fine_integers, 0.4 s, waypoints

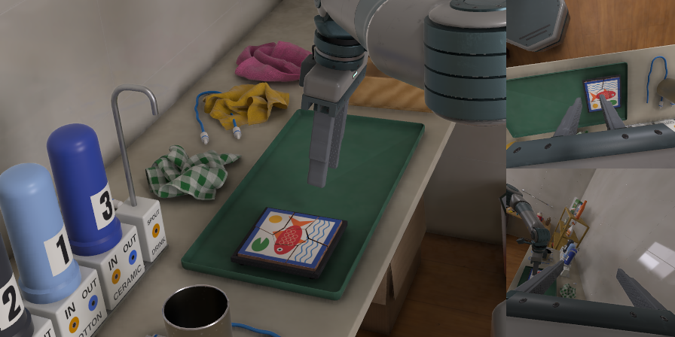R 544 -102 485, 67 72 -21, 73 -56 40, 128. L 557 243 117, 16 0 -99, 23 97 4, 43. Base. Camera 430 1235 739, 19 -83 -52, -98 -17 -9
54369,-10179,48533,-18364,-13213,-17995,12800,55667,24331,11695,3519,29591,311,4341,0,0,0

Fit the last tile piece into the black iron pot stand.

54345,-10175,48531,-18362,-13216,-18019,12800,52081,24293,16309,3298,27768,653,4341,-4,-1,0
